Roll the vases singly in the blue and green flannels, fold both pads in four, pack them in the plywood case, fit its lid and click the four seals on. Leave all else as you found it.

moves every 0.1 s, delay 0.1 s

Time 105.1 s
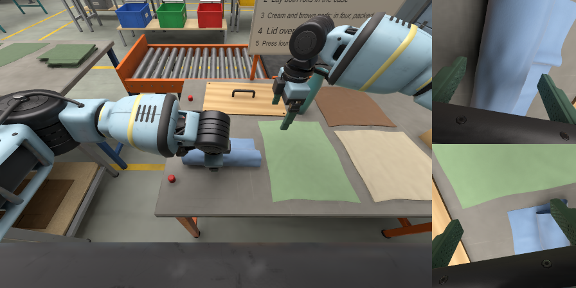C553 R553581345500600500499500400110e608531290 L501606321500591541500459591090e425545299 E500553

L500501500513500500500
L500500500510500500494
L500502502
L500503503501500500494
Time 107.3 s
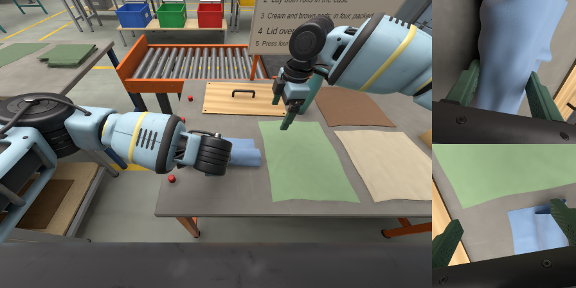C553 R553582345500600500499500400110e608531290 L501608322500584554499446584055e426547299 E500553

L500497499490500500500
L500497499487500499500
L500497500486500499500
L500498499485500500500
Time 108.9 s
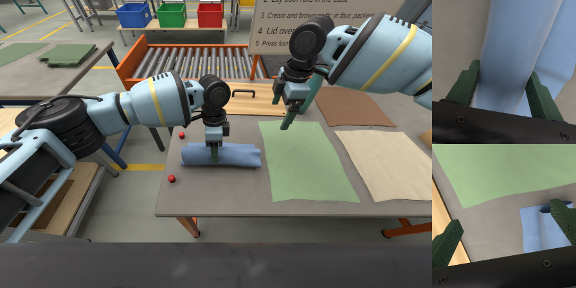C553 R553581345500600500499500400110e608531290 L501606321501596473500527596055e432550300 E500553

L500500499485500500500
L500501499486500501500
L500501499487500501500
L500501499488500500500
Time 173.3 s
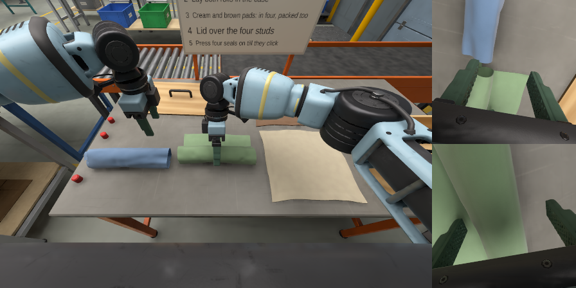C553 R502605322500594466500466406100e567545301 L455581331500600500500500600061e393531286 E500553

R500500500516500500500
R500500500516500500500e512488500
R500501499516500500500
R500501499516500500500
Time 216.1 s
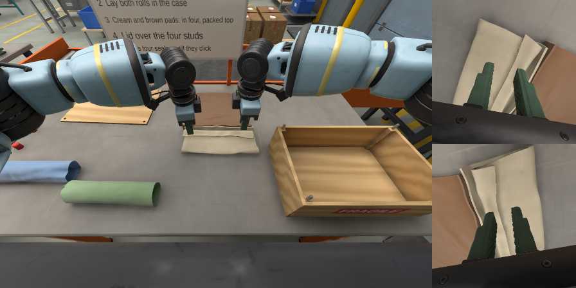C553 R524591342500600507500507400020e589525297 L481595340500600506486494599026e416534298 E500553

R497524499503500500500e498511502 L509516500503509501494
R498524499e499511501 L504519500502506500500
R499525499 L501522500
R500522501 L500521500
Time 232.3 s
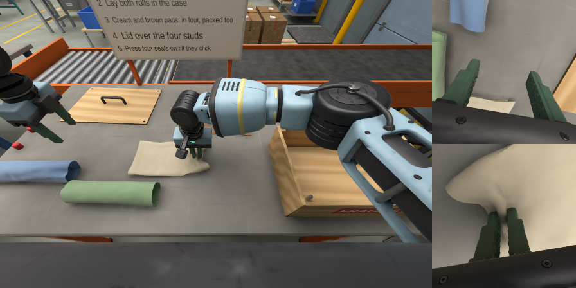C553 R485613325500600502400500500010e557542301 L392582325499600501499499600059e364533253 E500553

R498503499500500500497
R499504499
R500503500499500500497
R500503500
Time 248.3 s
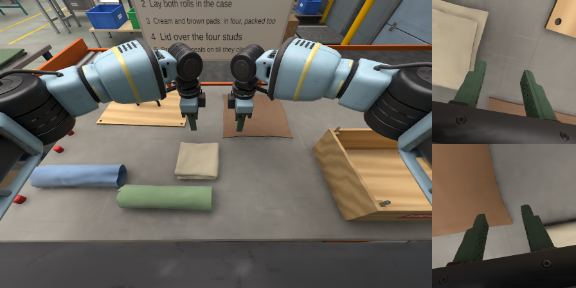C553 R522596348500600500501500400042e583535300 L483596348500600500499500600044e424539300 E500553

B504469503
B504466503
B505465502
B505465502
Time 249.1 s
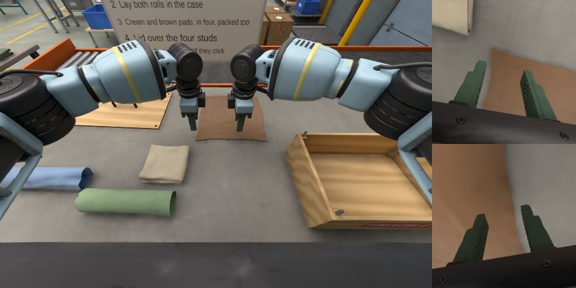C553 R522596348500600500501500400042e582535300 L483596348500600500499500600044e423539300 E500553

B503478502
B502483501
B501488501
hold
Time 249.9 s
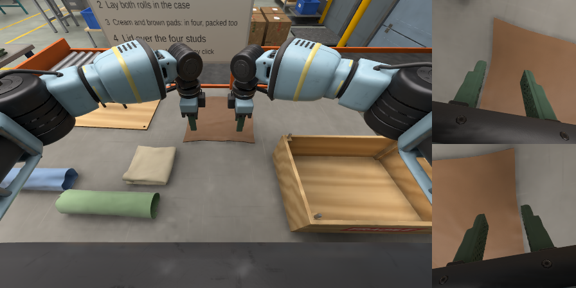C553 R522596348500600500501500400042e583535300 L483596348500600500499500600044e424539300 E500553

hold
hold
R500501500 L500501500
R501504500 L501505500
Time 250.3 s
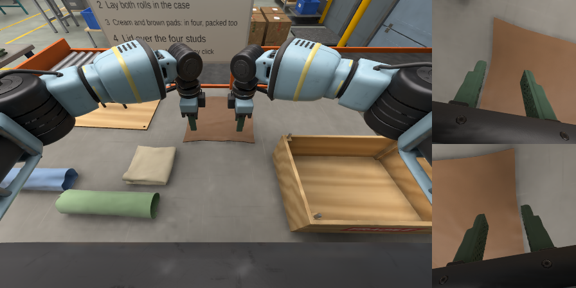C553 R522596348500600500501500400042e582535300 L483596348500600500499500600044e423539300 E500553

R501509500 L502510501500500500497
R502515501499501500500 L502515502499501500500
R502519501 L503520502
R502522501 L503523502
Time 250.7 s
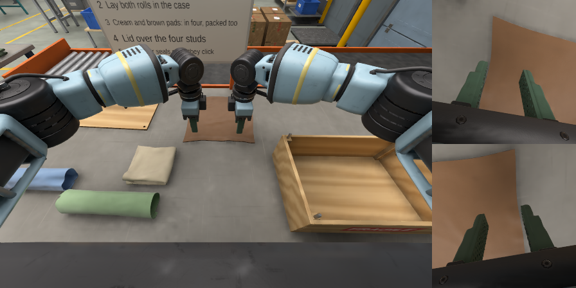C553 R522600348500600499500499400042e582537300 L484600348500600499500501600041e425541300 E500553

R502520501500501500497 L504521502500501500500
R502518501 L503518501
R502514501 L503515501
R502511500 L502512501
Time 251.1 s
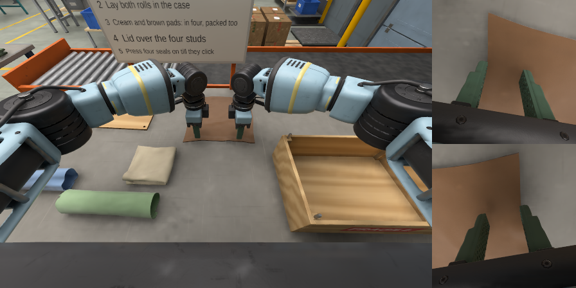C553 R523609349500600499499499400039e582542300 L485609349500600499501501600041e428546300 E500553

R501507500 L501508501499500500500
R500504500499500500500
L500501500
R500500500
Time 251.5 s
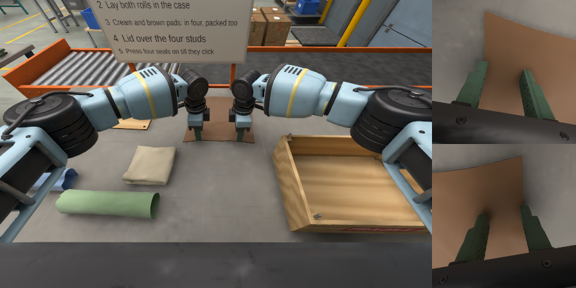C553 R524612349500600498499498400039e581544300 L486613350500600498501502600041e429548300 E500553

hold
hold
R500501500 L500501500
R500503500 L500503500
R500504500 L500504500
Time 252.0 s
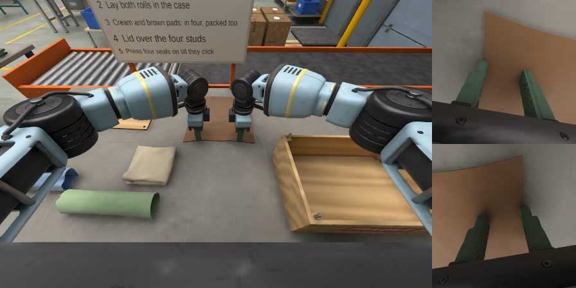C553 R524613349500600498499498400039e581544300 L486613350500600498501502600041e429548300 E500553

R500504500 L500504500500500500497
L500504500500500500509
hold
R500504500
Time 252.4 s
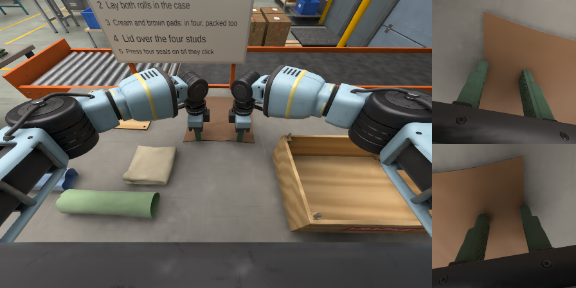C553 R524613349500600498499498400039e581544300 L486614350500600498501502600040e429549300 E500553

R500504500500500500494 L500504500500500500494
hold
R500503501499500500495 L500503501499500500494
R500503502 L500504502
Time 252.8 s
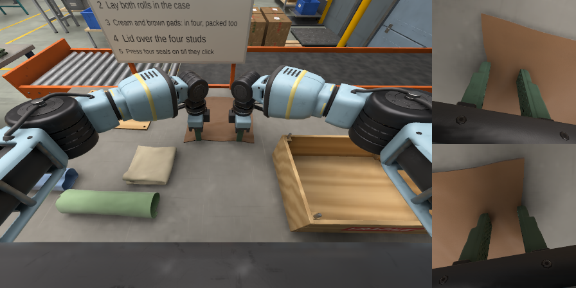C553 R524613349500600499499499400029e581545300 L486614350500600499501501600030e429549300 E500553

R500504502500500500496 L500504502500500500496
R501504503 L500503502
R501504502499500500495 L500503503500500500495
R501504503 L500504503
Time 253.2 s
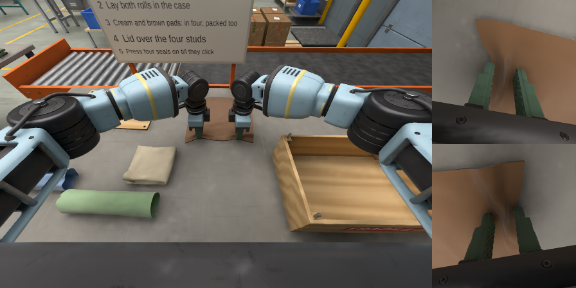C553 R524613350500600499499499400020e581545300 L486614351500600499501501600021e430549300 E500553

R500503502500500500495 L499504503499500500496
R500504502
R501504502499500500496 L499504502500500500495
R501503503 L499504503
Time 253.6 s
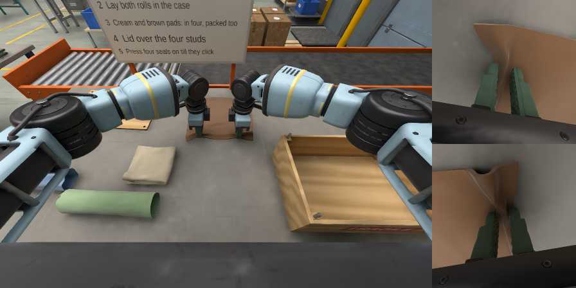C553 R524613351500600499499499400012e580545300 L486614352500600498501502600013e431549300 E500553

R500504503500500499496 L499504503500500500496
R500504503 L500504503
R500503503500500500497 L500504503500500500497
L500504503
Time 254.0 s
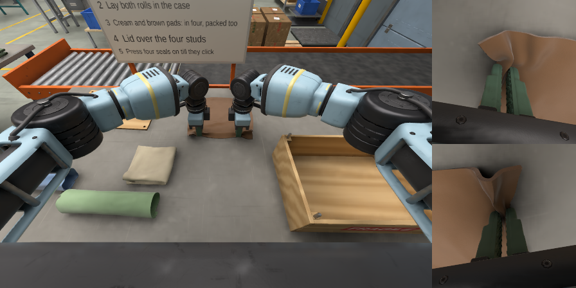C553 R524613352500600499499499400004e579545300 L486614352500600499501501600005e431549300 E500553

R501504502
L499504502
R501504501500501500497 L499504502499500501497
hold
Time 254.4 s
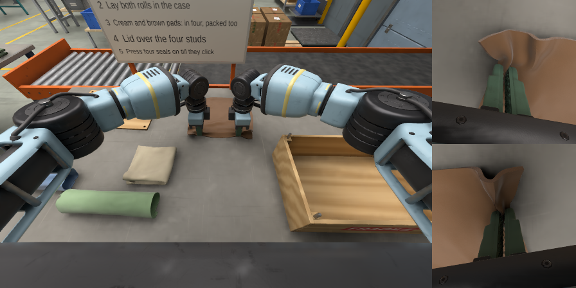C553 R524613352500600499499499400004e579545300 L486614353500600499501501600004e432549300 E500553

L499504501500500500500
R501504501499500499504 L499504501500500500504
hold
R501504501500500500500
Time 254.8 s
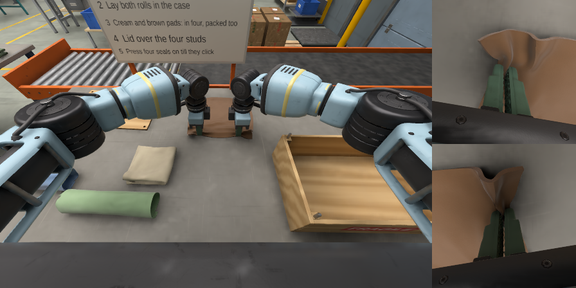C553 R524613353500600498499498400004e579545300 L486614353500600498502502600005e432549300 E500553

hold
hold
hold
hold
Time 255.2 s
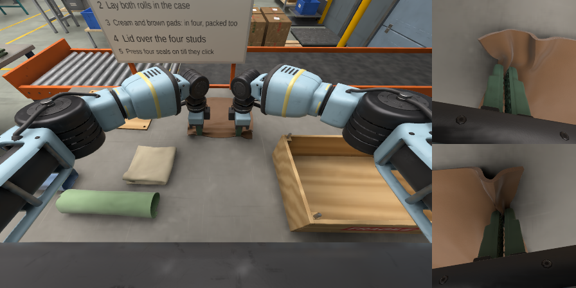C553 R524613353499600498499498400004e579545300 L486614353500600498501502600005e432549300 E500553

R501503500 L499503499
R500501494 L500501494
R500499487 L500499487
R499498478 L500498478500500500500
R499497472 L500497472
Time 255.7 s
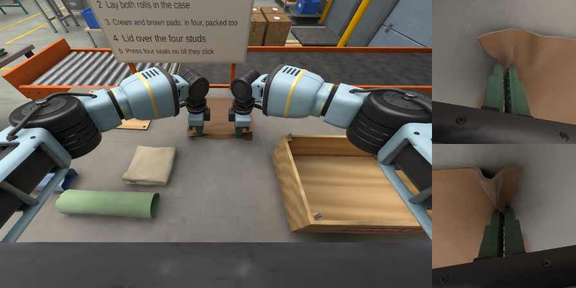C553 R524613349500600499499499400004e581545299 L486614350500600498502502600005e430549299 E500553

R499498469 L500498470
R499499469e516496496 L500500469
R499501469e514496496 L500501469
R499500469 L499500470
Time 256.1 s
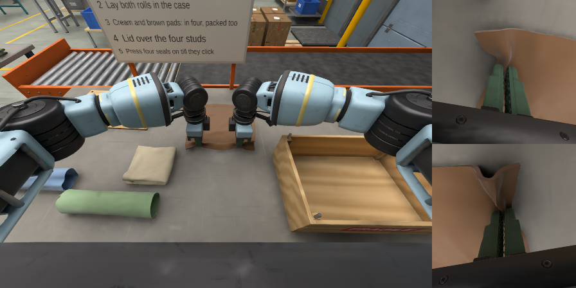C553 R523612337500600499499499400004e589544298 L486613337500600499501501600005e421549298 E500553

R499500469 L499500469e487498497
R499500469 L500500469
R499500469 L500500469
R499500469 L500501469
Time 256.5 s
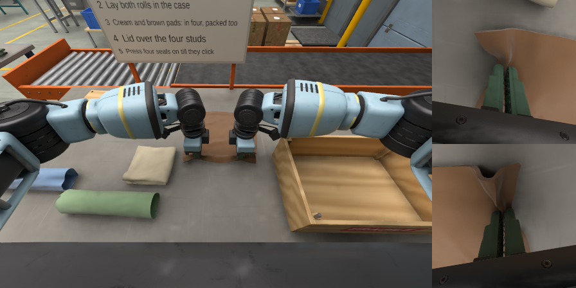C553 R523612323500600499499499400004e594543296 L486613323500600499501501600005e415549296 E500553

R499501469e506498498 L500501469
R500501468 L500500468
R499499468 L499500468
R499499469 L500500469e494500498
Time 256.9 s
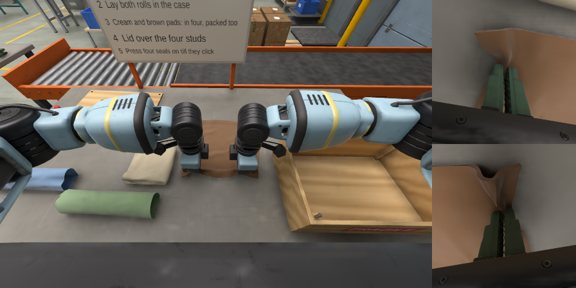C553 R523612309500600499499499400004e598543295 L486613309500600499501501600005e411550295 E500553

R499500469 L500501469e495501498
R500501468 L500500468e496502498
R499501467 L499501467e497502499
R499500468 L499501468
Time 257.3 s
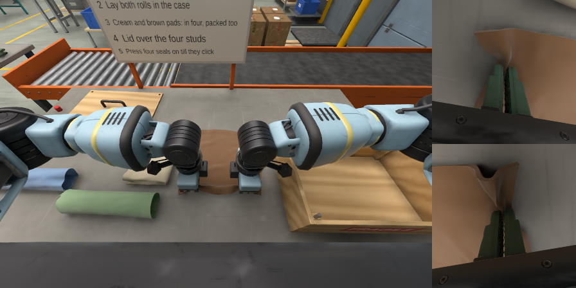C553 R522612295500600499499499400004e599544294 L486613295500600499501501600005e409551294 E500553

R499500472 L500500472499500499500
R499500478 L500500477
R500500483 L500500483
R500500488 L500500488
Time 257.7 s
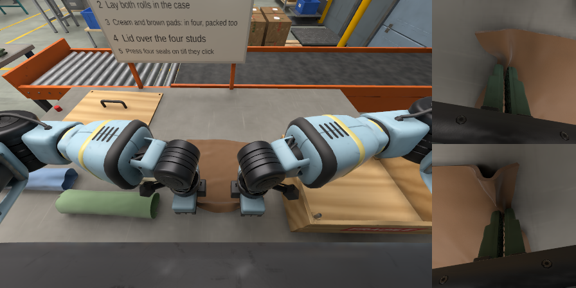C553 R522612282500600499499499400004e598545294 L485613282500600498501502600005e409553294 E500553

R500500494 L500500494
R500500498
hold
hold
R500496500 L500496500
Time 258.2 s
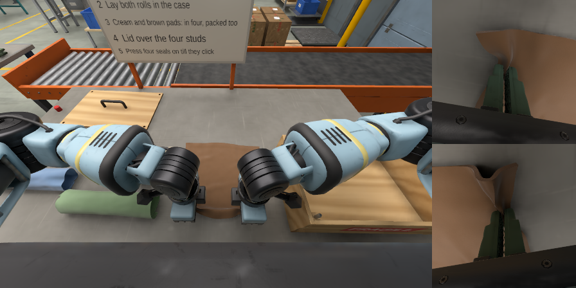C553 R522612279500600499499499400004e598546294 L485613280500600498501502600005e409553293 E500553

R500492501 L500492500
R499490502 L500490501
R499489502 L501489503
R500488503 L501488504
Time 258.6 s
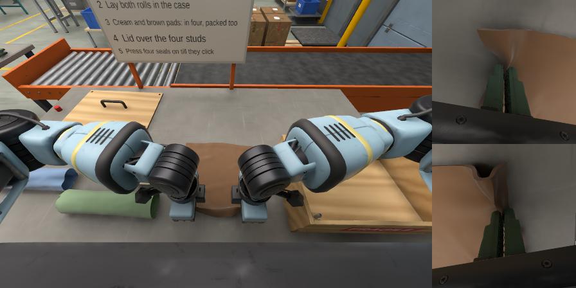C553 R522609280500600499499499400004e598544295 L485610280500600498501502600005e409551294 E500553

R500488505e501487501 L501487505
R500487507e501488500 L501487507
R500487508 L500487508
R500487510 L500486510
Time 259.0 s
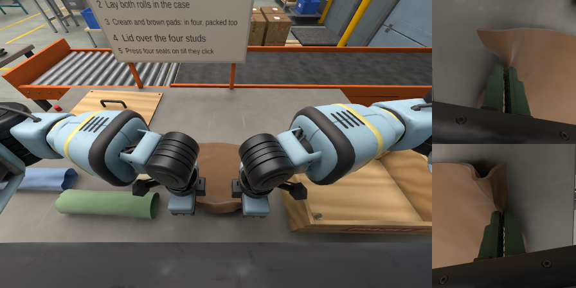C553 R522604282500600499499499400004e598539295 L486605282500600498501502600005e409548294 E500553

R501488511499500500500 L500487512
R501488513498500500500 L501487515499500500500
R501489515497500500500 L501488516497500500500
R500489517496500500500 L501490517496500501500
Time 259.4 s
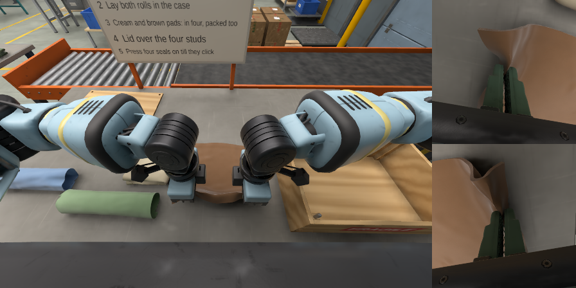C553 R522598288500600496499496400004e600536294 L486598289500600497501503600005e409544295 E500553

R501491518495500500500 L501491519495500501500
R501492519494500500500 L501492521494500500500
R501494520493500501500 L501493522493500500500
R501496521492500501500 L501495522492500500500
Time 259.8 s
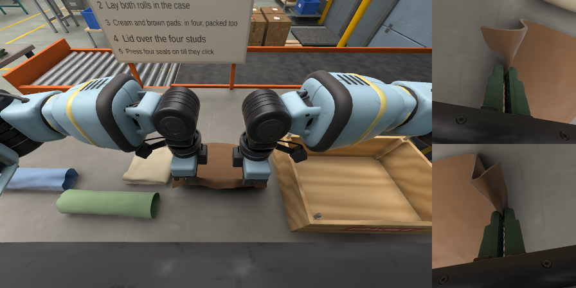C553 R523594296499599488499488401004e600536294 L486594297500599488501512599005e410543296 E500553

R502497521491500500500 L501497523492500501500e510497504
R502499521491500500500 L501499523491500501500e511498504
R501501521491500501500 L501501523490500501500
R501503522491501501500 L501503522490500500500
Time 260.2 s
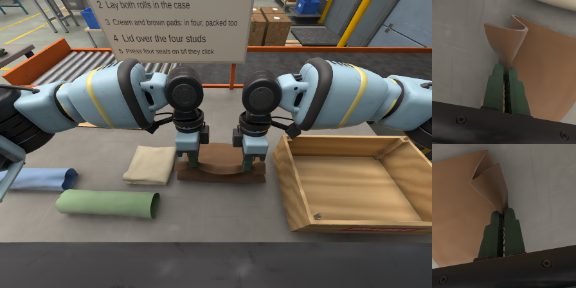C553 R523593304499597476499476403004e598537295 L487593306499597477501523597005e414542297 E500553

R502505521490501500500e487504505 L500505522491500500500
R501506519490500501500 L501506521491500501500
R501507518491500501500 L501508519491500501500
R501509517492500500500 L501510518491500501500
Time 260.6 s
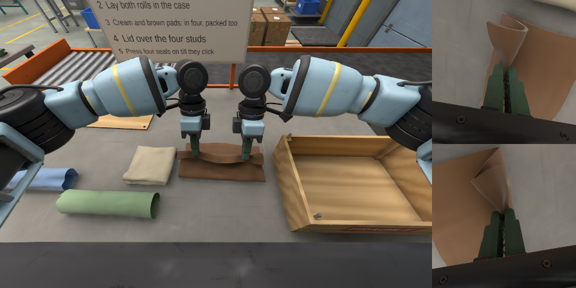C553 R524594313498592462499462408004e593539297 L487594316498593462501538593004e421544299 E500553

R501510515492500500500 L500510516492500501500
R501511514492500500500 L500511514493500501500
R501511512493500500500 L500511513494500500500
R501511510495500500500 L500512511494500500500
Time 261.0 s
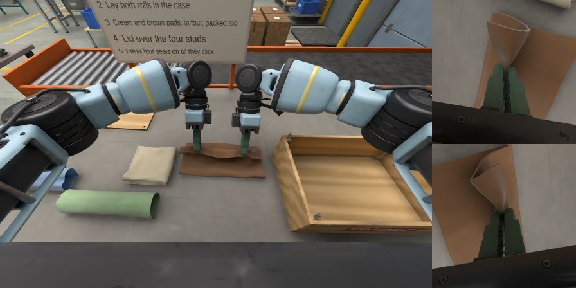C553 R524598320497587450499450413004e586544299 L488599323497587451501549587004e431547300 E500553

R501511508496500501500 L501512509495500501500
R501512506496500500500 L501512507496500501500
R500512505496500500500 L501512505497500500500
R500510504 L499511504498500500500
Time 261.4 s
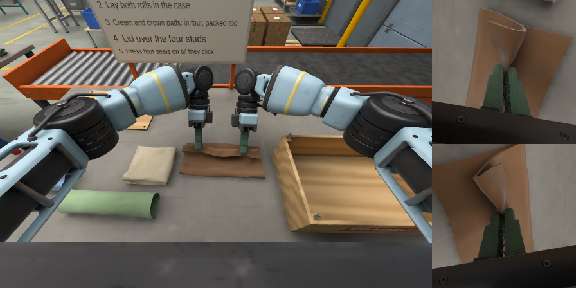C553 R524604324497583444500444417004e580548299 L488604327497583444501556583004e440550300 E500553

R500510502498500500500 L499510503498500501500
R501509502 L500509501
R500508501 L501508500
R499505500 L500505500
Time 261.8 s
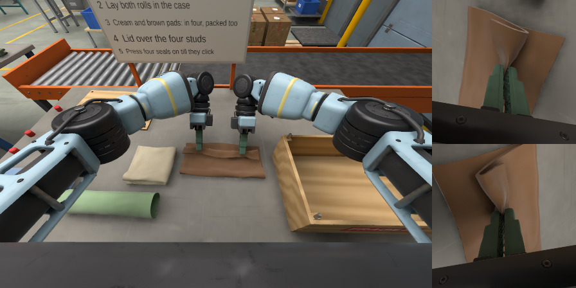C553 R525608325497581441499441419004e576551299 L488609329497581441500559581004e444553299 E500553

L500502500
hold
hold
R501498500500500500516 L500498500499500500516
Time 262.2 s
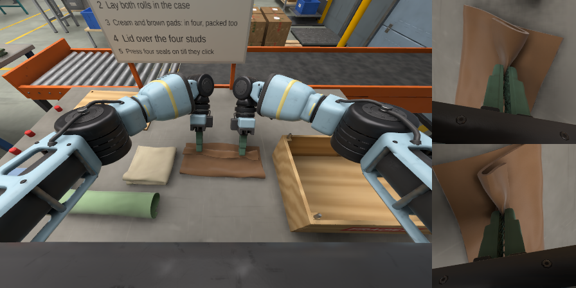C553 R524609325497581442500442419004e576551299 L488610329497581442500558581004e445553299 E500553

R500497500500500500532 L500497500499500500532
R500494500 L500495500
R500492500499500500524 L500492500500500500522
R500490500 L500489500
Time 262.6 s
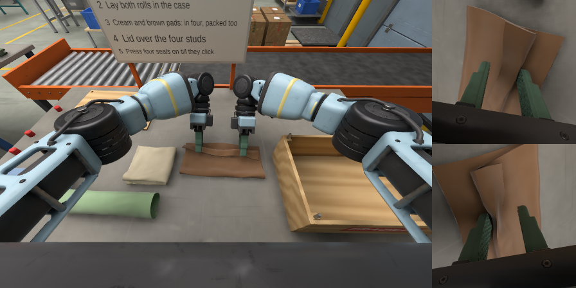C553 R525607325497581442499441419042e577551299 L488608329497581441500559581042e445553299 E500553

R499488500501500500500e503490501 L500488500501500500500
R500489499503500500500 L500489499503500499500
R500491498506500499493 L500491498506499499494e480491502
R500492496510499498500 L500492497510499499500
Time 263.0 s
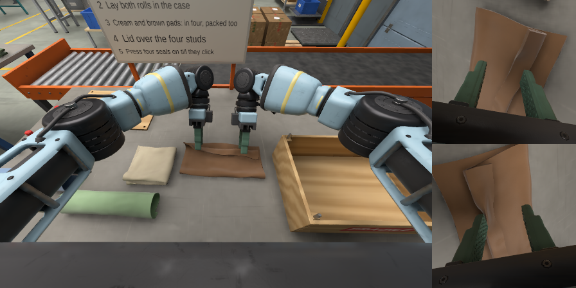C553 R524603325497584445499445416040e580546300 L488603328498584445500555584038e439549300 E500553

R500491495513499498493 L500491495513499498496
R501495494513500498500 L500494494514500498500
R501499493514500499497 L501499494514500499496
R500502493514500499500 L501501494514500499500
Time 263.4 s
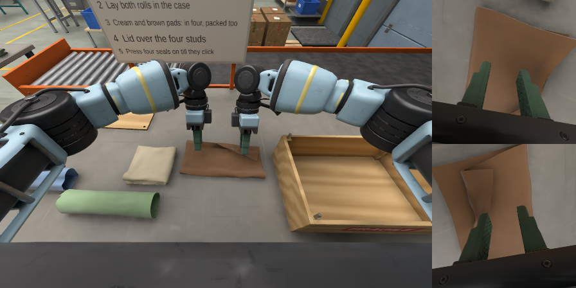C553 R525600322500592461499461408030e586543299 L488601326499592461501539592030e429547300 E500553

R500502494514500500496e516491496 L500502493514500499496
R500503493514500500500e515491496 L500503492514500500500e481495496
R500504493514500500496 L500504492514500500497e485494497
R500505493514500500500 L500505493514500500500e485496496
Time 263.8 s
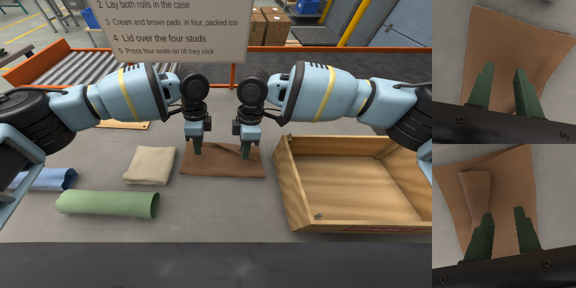C553 R525601319500599485498485401022e595539296 L488602322500599485501515599023e419544298 E500553

R500507492513500499500 L499507492513500500500e486499496
R500507493511500500500 L499507492512500500500
R500507494510499500497 L500507493510500500496
R500506496508500500500 L500506495507500499500
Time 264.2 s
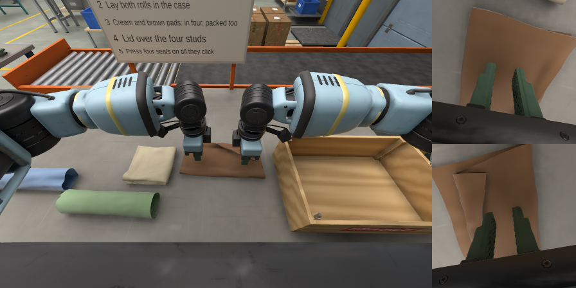C553 R525604316500600501498501400019e598538295 L488605319500600502501498600019e415544297 E500553

R500505497505500500500 L500505497505500499500
L500503498
hold
R500500500500500500500
